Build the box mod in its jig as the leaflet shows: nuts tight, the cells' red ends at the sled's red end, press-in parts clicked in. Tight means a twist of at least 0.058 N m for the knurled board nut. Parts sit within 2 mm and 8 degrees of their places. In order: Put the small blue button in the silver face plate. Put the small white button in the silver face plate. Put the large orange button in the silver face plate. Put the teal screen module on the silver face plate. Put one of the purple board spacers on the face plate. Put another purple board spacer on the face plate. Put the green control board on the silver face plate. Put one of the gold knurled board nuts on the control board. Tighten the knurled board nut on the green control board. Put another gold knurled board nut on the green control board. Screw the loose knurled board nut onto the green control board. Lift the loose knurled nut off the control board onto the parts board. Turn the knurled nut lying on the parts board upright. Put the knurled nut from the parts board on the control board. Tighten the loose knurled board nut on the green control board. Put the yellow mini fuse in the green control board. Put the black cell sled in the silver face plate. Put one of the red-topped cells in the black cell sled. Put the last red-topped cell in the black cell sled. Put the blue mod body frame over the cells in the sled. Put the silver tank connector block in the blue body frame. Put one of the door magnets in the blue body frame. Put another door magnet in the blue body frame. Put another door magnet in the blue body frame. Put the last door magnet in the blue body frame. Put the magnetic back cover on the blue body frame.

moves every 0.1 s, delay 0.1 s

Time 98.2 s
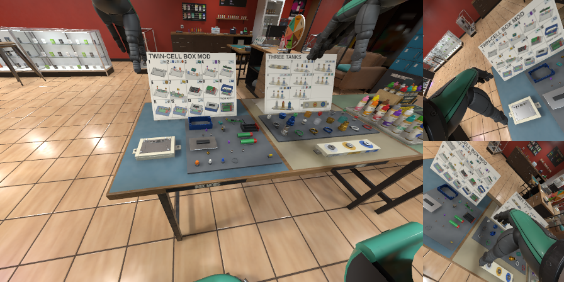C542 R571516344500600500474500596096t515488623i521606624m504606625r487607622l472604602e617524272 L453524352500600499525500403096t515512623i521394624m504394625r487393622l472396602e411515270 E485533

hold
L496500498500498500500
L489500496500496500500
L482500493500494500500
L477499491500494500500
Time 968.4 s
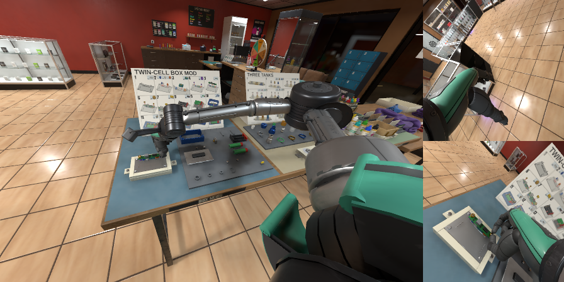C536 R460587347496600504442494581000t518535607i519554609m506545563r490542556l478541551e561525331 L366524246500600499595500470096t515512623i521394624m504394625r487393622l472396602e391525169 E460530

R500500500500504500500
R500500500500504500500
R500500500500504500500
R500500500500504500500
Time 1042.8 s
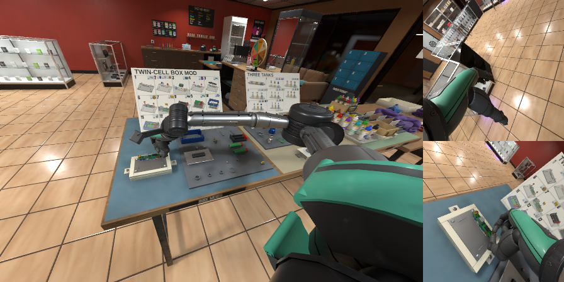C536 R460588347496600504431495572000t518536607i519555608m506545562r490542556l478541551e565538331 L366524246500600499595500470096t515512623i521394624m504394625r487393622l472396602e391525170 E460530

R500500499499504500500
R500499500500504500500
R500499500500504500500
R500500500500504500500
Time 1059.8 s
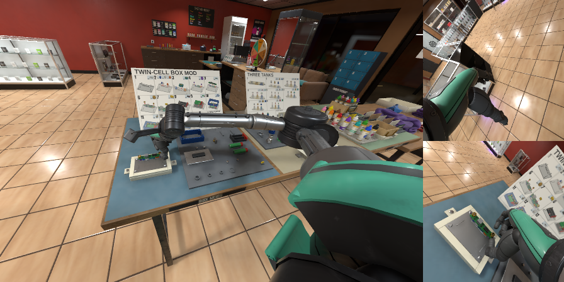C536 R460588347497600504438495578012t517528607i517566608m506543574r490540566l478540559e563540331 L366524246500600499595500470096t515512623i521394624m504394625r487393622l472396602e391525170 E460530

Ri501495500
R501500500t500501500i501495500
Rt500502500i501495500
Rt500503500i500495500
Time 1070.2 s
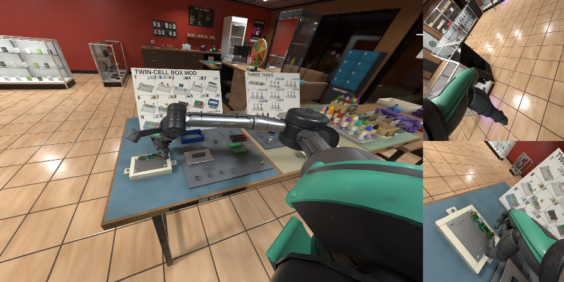C536 R460588347496600504430495571016t517525607i517568608m507543574r490541566l479540559e565541330 L366524246500600499595500470096t515512623i521394624m504394625r487393622l472396602e391525170 E460530

R500500501501483500500
R500500500500484500500
R500500501500490500500
R500500500
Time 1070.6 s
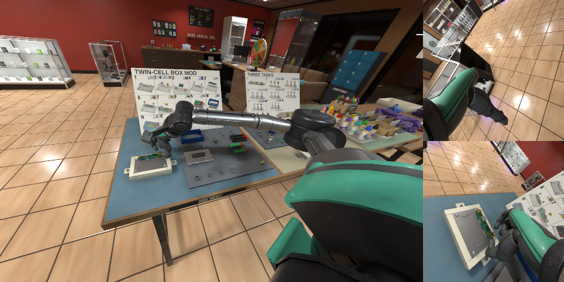C536 R460588348496600504416495555016t517525607i517568608m507543574r490541566l479540559e568541330 L366524246500600499595500470096t515512623i521394624m504394625r487393622l472396602e391525170 E460530

hold
hold
R500500499500506500500t501503499i501497500
R501500499500512500500t501505499i501495500e495497502
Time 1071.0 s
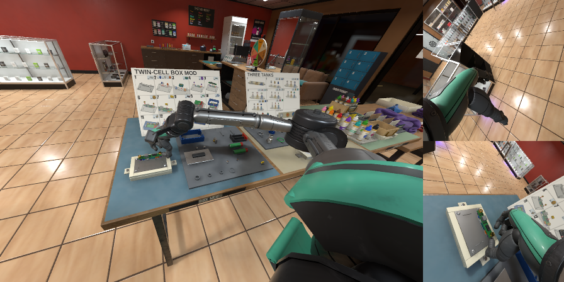C536 R460588348496600504415495553016t517525607i517568608m507543574r490541566l479540559e568541330 L366524246500600499595500470096t515512623i521394624m504394625r487393622l472396602e391525170 E460530

R501500498500515500500
R501500499500516500500t500503500i500496500
R501500499500516500500i500498500
R500500499500515499500t500502500
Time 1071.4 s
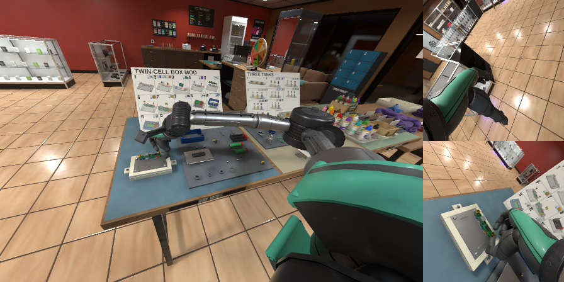C536 R460588347496600504426495567008t518530606i518563608m507543574r490541566l479540559e566540330 L366523246500600499595500470096t515512623i521394624m504394625r487393622l472396602e391525170 E460530

R500500499500509499500t500499499i500498499
Rt500501499i500496499m500500497r500500498l500500498
Rt500499500i500499500m499500500r500500501l500499501
Rt500503500i500498500m500500499r500500499l500499500
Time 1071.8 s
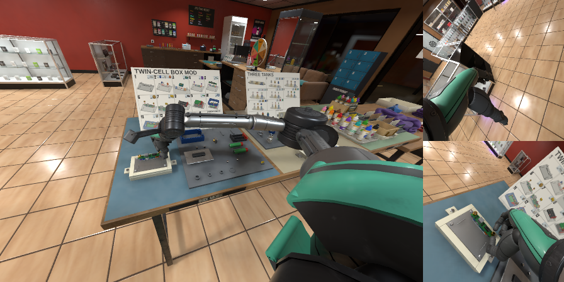C536 R460588347498600504436495577006t517531605i518560607m507543572r490541565l479540558e563541331 L366524246500600499595500470096t515512623i521394624m504394625r487393622l472396602e391525170 E460530

Rt500501501i500502501m500500502r500500501l500500501
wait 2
Rt500502500i500497500
Rt500505500i500495500
Ri500495500
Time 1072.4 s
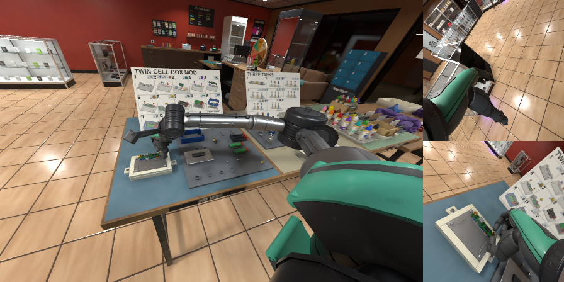C536 R460588347498600504436495577004t517533606i518560608m506543574r490541566l478539559e563540331 L366524246500600499595500470096t515512623i521394624m504394625r487393622l472396602e391525170 E460530

Ri501495500
Rt500498499i500498499
Rt501501498i501496497m500500498r500500498l501500498
Rm500500497r500500497
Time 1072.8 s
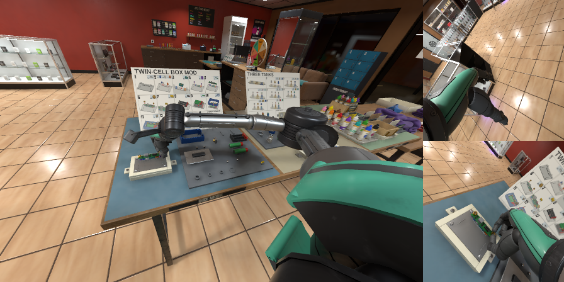C536 R460588347498600504436495577000t517535606i518557608m507543574r490541566l478539559e563540331 L366524246500600499595500470096t515512623i521394624m504394625r487393622l472396602e391525170 E460530

Rt501504498m500500497l501500497
Rt500503499i500497499m500500497r500500497
Rm500500497r500500497l500500498
Rm500500497l500500498
Rm500500497r500501497l500501498
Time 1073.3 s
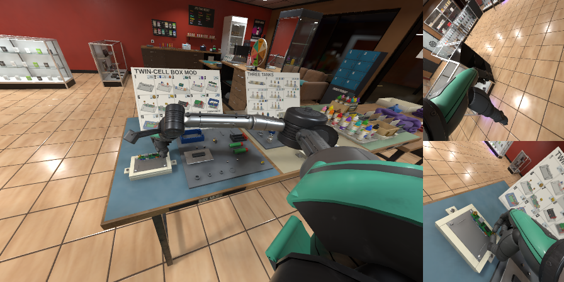C536 R460588347498600504436495577000t518535606i519556608m507543569r490540561l479539555e563540331 L366523246500600499595500470096t515512623i521394624m504394625r487393622l472396602e391525170 E460530

hold
hold
Rm500501498r500501499l500501499
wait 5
Rt500502499i500499499m500500501r500500501l500500501
Rt500498500i500504500m500500502r500500502l500500502
Rt499497500i501505500m500500503r500499503
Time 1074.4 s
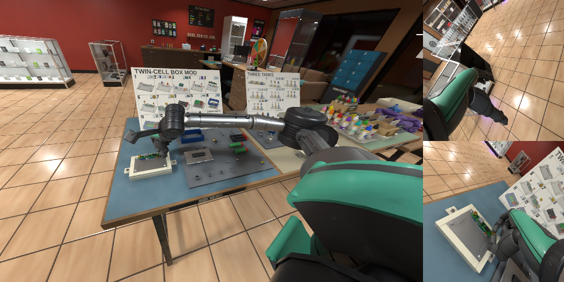C536 R460588347498600504436495577000t517535606i518557608m507544565r490542559l478541553e563540331 L366524246500600499595500470096t515512623i521394624m504394625r487393622l472396602e391525170 E460530

Rt496498500i504503500m500500503l500499502
Rt493500500i507500500m500500503r500500502
Rt492502500i508497500r500500502l501500502
Rt494502500i505496500m500500502
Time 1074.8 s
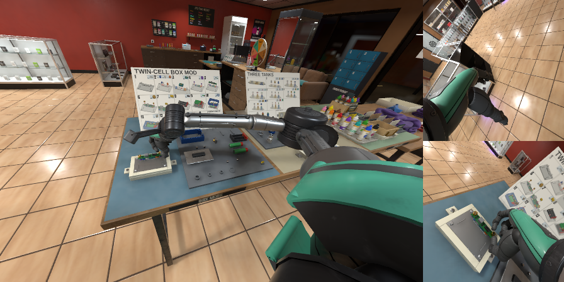C536 R460588347498600504436495577004t512534606i524560608m507544569r490541562l478540556e563541331 L366523246500600499595500470096t515512623i521394624m504394625r487393622l472396602e391525170 E460530

Rt499504499i501495499
Rt503506499i497493498r500500501l500500501
Rt505507499i495491497m500500501
Rt504504499r500500501
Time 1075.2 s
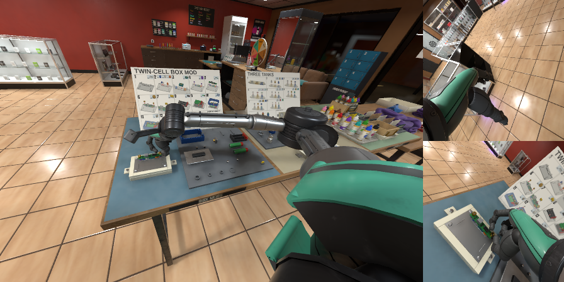C536 R460588347498600504437495577000t510538606i527557609m507544571r490541564l479541557e563540331 L366524246500600499595500470096t515512623i521394624m504394625r487393622l472396602e391525169 E460530

Rt504503499i495493497
Rt504502499
Rt505501499i497497498
Rt506501499i497497498l500500501
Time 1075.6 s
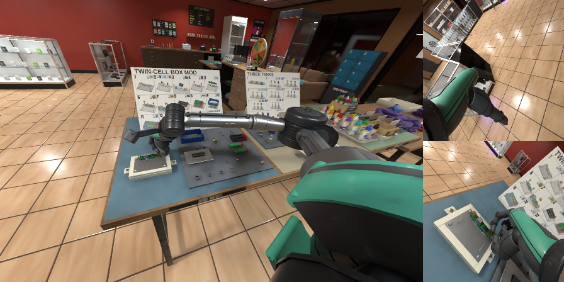C536 R460588347498600504436495577000t511539605i523554608m507544571r490541564l479541558e563540331 L366523246500600499595500470096t515512623i521394624m504394625r487393622l472396602e391525169 E460530

Ri497497498m500500501r500500501
Rt507502499i497497498
hold
Rt506503498
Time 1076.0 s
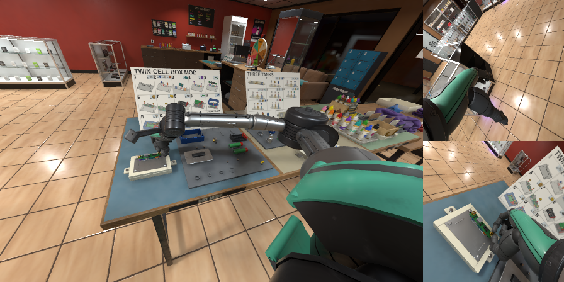C536 R460588347498600504436495577000t514537606i519555608m507544572r490541565l479541559e563540331 L366523246500600499595500470096t515512623i521394624m504394625r487393622l472396602e391525169 E460530

Rt503498500i499502500
Rt503497500i499505500
Rt502497500
Rt498498500i502503500
